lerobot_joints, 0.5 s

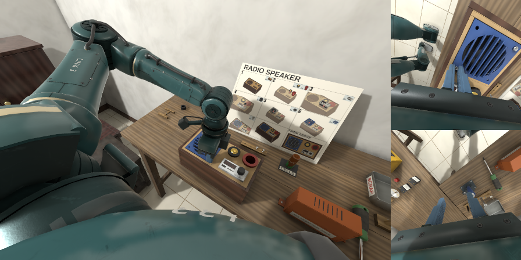R joints 118 90 -97 114 -81 108 -133, 334 -435 1063, 1 0 -100, 36 93 1, 49. L joints 105 50 -116 127 90 -73 -2, 347 180 915, -1 -1 -100, 98 21 -2, 8. Torso joints 390. Base. Head 37 45. Camera 94 49 1321, 56 43 -71, 61 -80 0
{"right_j1.pos": 118.0, "right_j2.pos": 90.1, "right_j3.pos": -97.5, "right_j4.pos": 114.0, "right_j5.pos": -81.3, "right_j6.pos": 108.3, "right_j7.pos": -133.4, "right_grip.pos": 44, "left_j1.pos": 105.1, "left_j2.pos": 49.6, "left_j3.pos": -116.1, "left_j4.pos": 127.3, "left_j5.pos": 90.0, "left_j6.pos": -72.5, "left_j7.pos": -2.4, "left_grip.pos": 7, "t1.pos": 390.2, "forward.pos": 0.0, "left.pos": 0.0, "turn_left.pos": 0.0, "pan.pos": 37.3, "tilt.pos": 45.0}

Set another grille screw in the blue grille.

{"right_j1.pos": 118.0, "right_j2.pos": 90.1, "right_j3.pos": -97.4, "right_j4.pos": 113.9, "right_j5.pos": -81.3, "right_j6.pos": 108.3, "right_j7.pos": -133.4, "right_grip.pos": 44, "left_j1.pos": 105.8, "left_j2.pos": 49.9, "left_j3.pos": -116.9, "left_j4.pos": 128.5, "left_j5.pos": 89.2, "left_j6.pos": -71.7, "left_j7.pos": -32.7, "left_grip.pos": 0, "t1.pos": 389.8, "forward.pos": -0.1, "left.pos": -0.1, "turn_left.pos": 0.0, "pan.pos": 37.2, "tilt.pos": 45.0}
